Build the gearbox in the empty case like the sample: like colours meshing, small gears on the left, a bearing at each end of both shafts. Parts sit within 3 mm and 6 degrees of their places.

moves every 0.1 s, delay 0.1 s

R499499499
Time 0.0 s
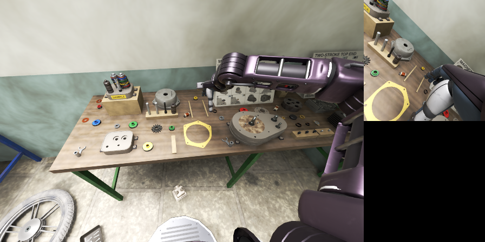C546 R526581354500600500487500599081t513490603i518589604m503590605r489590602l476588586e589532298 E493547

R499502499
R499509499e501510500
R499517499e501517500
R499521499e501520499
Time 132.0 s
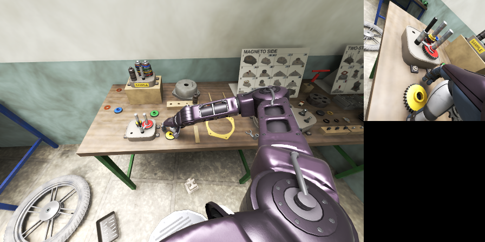C547 R486635348500600500419500559069t513498605i519580605m505580606r492534556l482533550e565564324 E472549

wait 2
Rt500505500i500496500m500495500
hold
Ri500496500
Rt500504500i500496500m500495500
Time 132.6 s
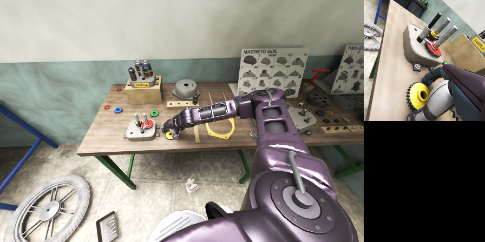C547 R486636349500600500419500559061t513503605i519576605m505577605r492534556l482533550e565564324 E471549

Rt500504500i500496500m500495500
Rt500504500i501496500m500495500
Rt500504500i501496500m500495500
Rt500504500i500496500m500495500
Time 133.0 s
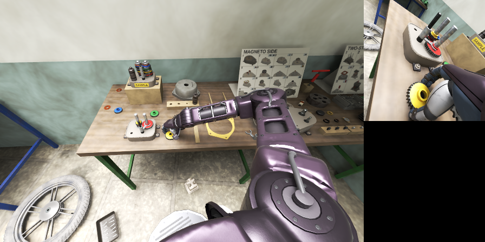C547 R486636349500600500419500559053t513507605i520571605m505572605r492534556l482533550e565564324 E471549

Rt500504500i500495500m500495500
Rt500499500i500495500m500495500
Rt499500500i500500499m501500500
Rt500511499i499496499m500496499r500500499l500500499
Rt501523497i499492499m500492498r500500497l500500498
Rt502530494i499488499m500488497l501500498
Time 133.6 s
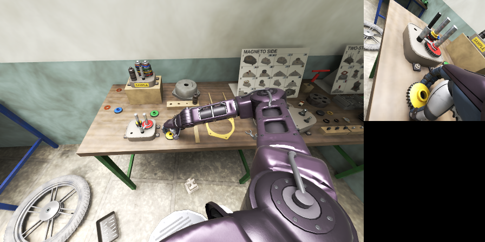C547 R486636348500600500419500559047t513509604i520568605m505569605r492534555l482533549e565564324 E471549

R499497499t502528495i499487499l501500498
R498481500t502528494i499485498m500485497r500500498l501501498
R495464502500501500500r500500498e503478502
R487457506500505500500r500500498l500500498
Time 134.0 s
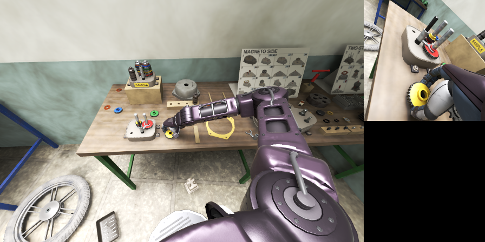C547 R485629349500600500420500559046t513510605i521567605m505568605r492534552l482534547e566560324 E471549

R478458511500510499500r500500498l500500498
R471461514500512499500
R470464515500513500500r500500498l500500498
R470465515500513500500
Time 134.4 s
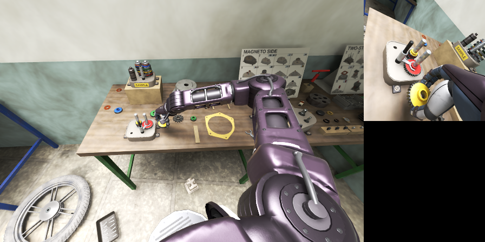C547 R475614354500600500430501571046t513510605i521567605m505568605r492533550l482534545e557554329 E471549

R471464515501513500500
R470463515501513500500t503529494r500501499l500501499
R472466514501512500500e467482505
R482478508500507500500
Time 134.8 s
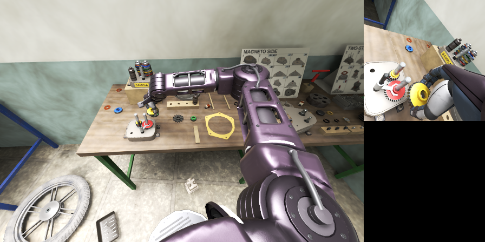C547 R463600361500600500444500583046t513510605i521567605m505568605r492534548l482534543e543548332 E471549

R493491502500503500500
Rt502529493r500501499
hold
hold
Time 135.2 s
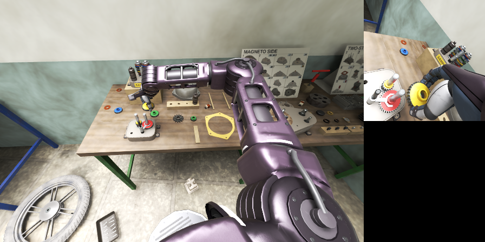C547 R462598362500600500446501584046t514510605i521567605m505568605r492535547l482535543e541546332 E471549

hold
hold
hold
R499499499
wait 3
R492505493501500500500
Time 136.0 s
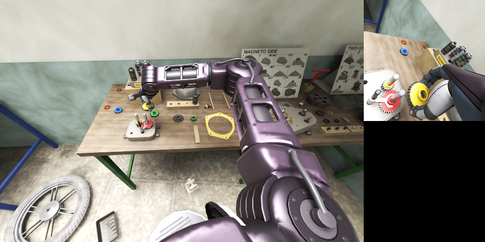C547 R461598362500600500446501584046t514510605i521568605m505568605r492535547l482535543e541546332 E471549

R485511488
R484513488501500500500
R489512492
R495510496
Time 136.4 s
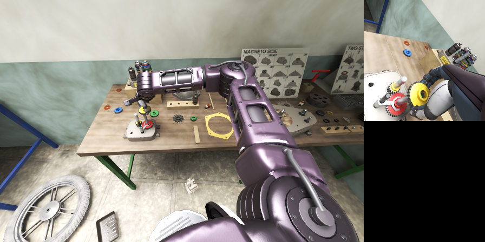C547 R457602359500600501446500584046t514510605i521568605m505568605r492535547l482535543e537549332 E471549

R499508498
R500508499
R500507499
hold
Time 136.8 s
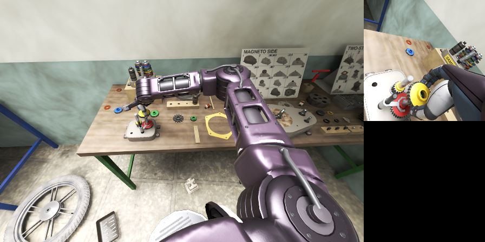C547 R456606358500600501446500584046t514510605i521568605m505568605r492535547l482535543e536551332 E471549

R500500498
R500499498
hold
hold
R499507499
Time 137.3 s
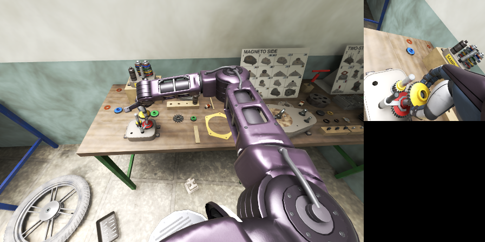C547 R456607358500600501446500584046t514510605i521568605m505568605r492535547l482535543e536552332 E471549

R499515499
R499520498e497508500
R500521499501500500500
R500521499
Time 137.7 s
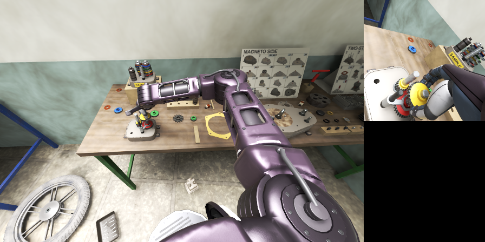C547 R456613358500600501446500584046t514510605i521568605m505568605r492535547l482535543e535554332 E471549

R500521499
R499517498
R499511498
hold
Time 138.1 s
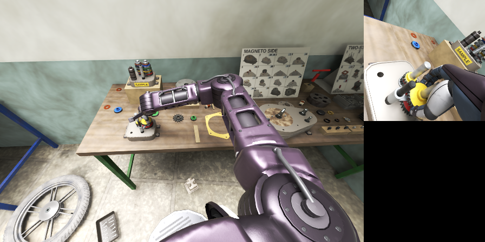C547 R456621358500600501446499584046t514510605i521568605m505568605r492535547l482535543e534559332 E471549

hold
hold
R500500499t501515498i499493499m500492498
Rt500499500i500499500m500499500
Rt500498500i500502500m500502500
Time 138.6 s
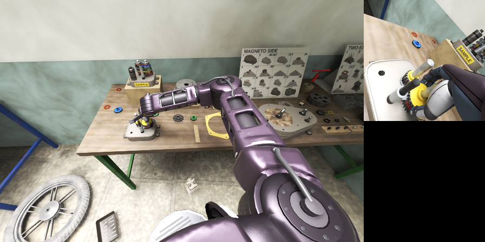C547 R456621358500600501446499584049t513507605i521568605m505569605r492535547l482535543e534559332 E471549

Rt500496500i500504500m500504500
Rt500491500i500510500m500510500r500500501l500500501
Rt500492500l500499503
Rt499496500i499504500m500504500r500499505
Rt499501500r500499504l501499504
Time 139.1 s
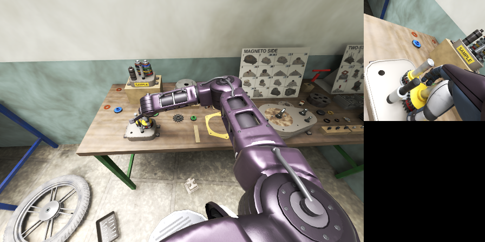C547 R456621358500600501446499584066t513500605i521577605m506578605r492535549l482534545e534559332 E471549

R500496498l500500503
R500491498r500500502
R499480499
R499466499r500500502l500500501e504480501
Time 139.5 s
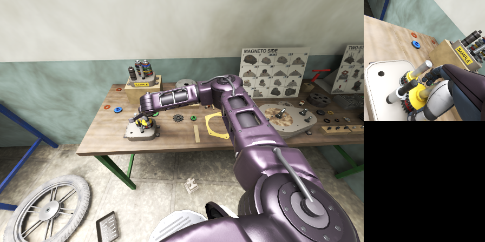C547 R456618358500600501446499584063t513502605i520576605m506577605r492534553l482534548e535557332 E471549

R499455499r500500503l501499502e505474501
R500452499
R500463499
R500481499
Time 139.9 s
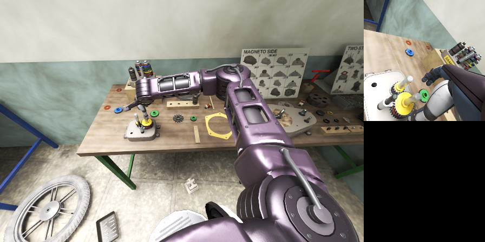C547 R456602358500600502446499584063t513502605i520576605m506577605r492534556l482533550e536549332 E471549

hold
hold
R520508505500495500500t500504500i500495500m500495500
R540516511500490500500e542507496
